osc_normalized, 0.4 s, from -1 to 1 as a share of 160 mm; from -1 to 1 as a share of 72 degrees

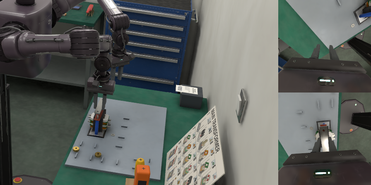R 380 -14 135, 0 0 -100, -100 0 0, 24. L 406 261 147, 0 0 -100, -68 -73 0, 31. Base. Camera 618 -1462 975, -5 89 -46, 99 11 12

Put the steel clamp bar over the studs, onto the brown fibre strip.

[0.009, 0.003, -0.034, 0.000, 0.000, 0.000, 0.72, 0.000, 0.000, 0.000, 0.000, 0.000, 0.000, 0.43, 0.000, 0.000, 0.000]
